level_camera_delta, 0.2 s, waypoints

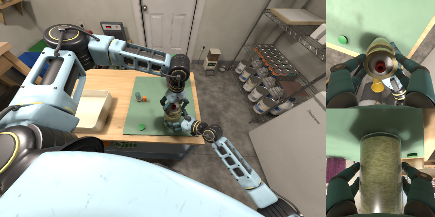R 58 544 287, -68 45 58, -64 0 -77, 82, tips 18 -49 131, 19 50 132, -19 50 132, -19 -50 132. L 51 442 292, 0 100 0, 94 0 35, 59, tips 20 37 130, 19 -38 131, -19 -38 131, -19 38 131. Base. Head 21 57. Camera 1431, 0 84 54, 100 0 0

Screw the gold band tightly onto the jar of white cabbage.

R499505501500500500485t500542492i500438481m500437480r500562481 L499506499499578501484t499481497i501531493m500531493r501468492 B500499500
